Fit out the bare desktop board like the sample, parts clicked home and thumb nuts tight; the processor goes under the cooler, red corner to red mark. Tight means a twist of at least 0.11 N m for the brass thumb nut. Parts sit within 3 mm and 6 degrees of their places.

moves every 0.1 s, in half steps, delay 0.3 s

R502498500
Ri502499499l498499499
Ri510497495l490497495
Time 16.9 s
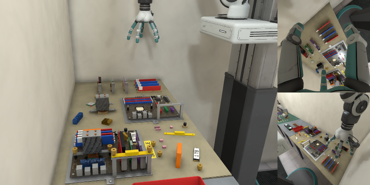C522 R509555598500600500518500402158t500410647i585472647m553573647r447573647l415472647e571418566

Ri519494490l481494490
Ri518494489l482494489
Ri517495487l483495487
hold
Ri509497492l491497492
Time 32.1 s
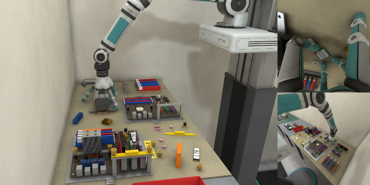C522 R456629539500600499547501588046t500468633i605465636m518525633r483525632l395466637e522488543

Rl501500501
R504502502
Rt500501500i506499495m500499500r500499500l493497494
Rt500504500i509498493m498496500r502496500
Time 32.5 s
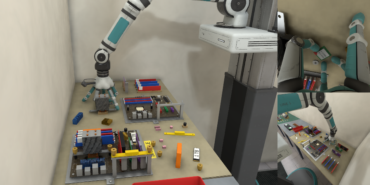C522 R457630539499600499548501588047t500468633i604466637m518525633r482525632l394466636e522488543

Rm497496500
Rt500503500m497496500r503496500
Rt500502500m497496500r503496500
Rt500505500m497496500r503496500
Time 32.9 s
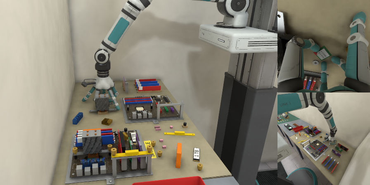C522 R457630539499600499548501588042t500470633i608465634m517523632r483523632l389464631e522488543

Rt500502499m500499500r500499500
Rt500504497i500500499m499498498r501498498l501500501
Rt500505496i497501503r501497497l505502504
Rt500505497i495501504l507502506
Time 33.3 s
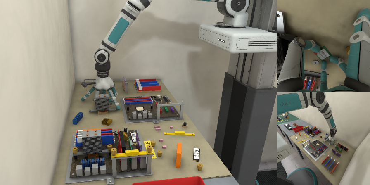C522 R457630539500600499548501588037t500472634i611464631m515521633r485521633l388464630e522488543

Ri495501504l506502505
Rl506502505
Ri495502504l506502505
hold
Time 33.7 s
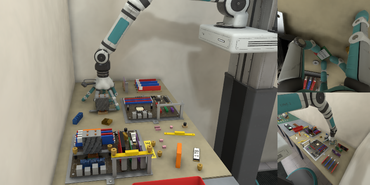C522 R457630539500600499548501588037t500472633i607465634m515521632r485521632l393465634e522488543

Rm499497498l504501503
hold
R504484500500498500500t500504498m500497499r501497499
R508464500t500503498m500498499l502500501
R528456495500492500500r500498499l498500499
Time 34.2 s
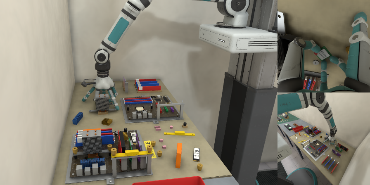C522 R457630539500600499548501588037t500472633i606466635m515521632r485521632l395466636e522488543

R556458490500484500500i500500499l496499497
R584466487500476500500t500503499l495498496
R605476484500466500500i500500499l495498496
R619484483502460500500
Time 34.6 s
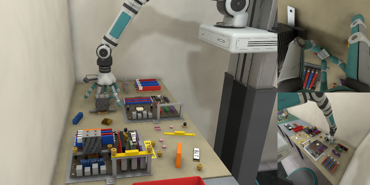C522 R463622538500600499542502591037t500472633i602467638m515521632r485521633l398467639e525477542

R621488483502458500500l496499497
R611494478500460498500i501499500
R597496472500466498500
R565498462500474500500
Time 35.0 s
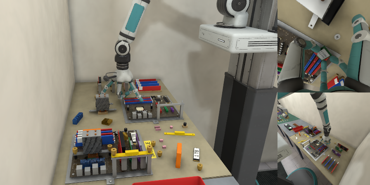C522 R488618534499600499514501599037t500472633i602467637m515521632r485521632l394465636e531463539

R534502453500480500500l499500499
R510506448500484498500
R498510450500486498500i501500499m501499500
R499518464500490500500
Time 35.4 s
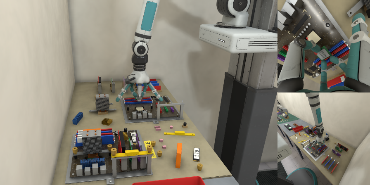C522 R503618525499600500492500600037t500472633i603466637m515521632r485521632l393465635e535458532

R505528482
R506520494
hold
hold
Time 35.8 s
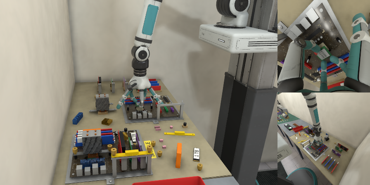C522 R503622517500600500485500599037t500472633i604466636m515521633r485521632l395466636e534463526

hold
hold
R500500504500498500500
R500502506r499498500
R502504504l496499497
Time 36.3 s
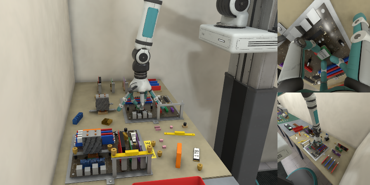C522 R503623516500600500485500599037t500472633i604466636m516521633r485521632l395466636e534463525

R502506502i501500499
R502508502t500502498
R500506502i502500499r500499499l498499498
R500502502
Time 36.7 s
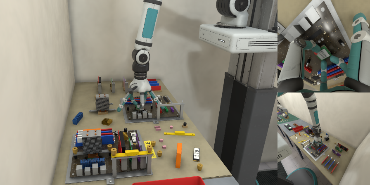C522 R503624517500600500484500599038t500472633i604466636m516522633r484521633l393466635e533465525

hold
Rm499499499l498499498
hold
Rl498499498
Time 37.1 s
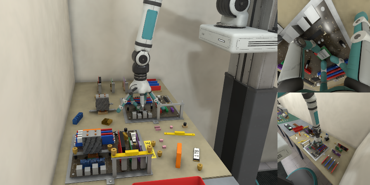C522 R503625517500600500484500599038t500472632i607466635m516522633r484522633l393466635e533465525

Rt500501500m500499500r500499500l499500499
R502500502t500499500m501500500r500501500l499500500
Rl499500499
Rt500498500m501501500r499501500
Rm501502500r499502500l499500500
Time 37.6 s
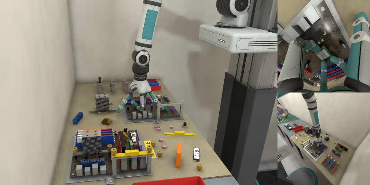C522 R503625517500600500484500599038t500472632i607466635m516522633r484522633l394466636e533465525

Rt500496501m502503500r498503500
hold
R500498502t500496501m501501500r499501500
R500488500
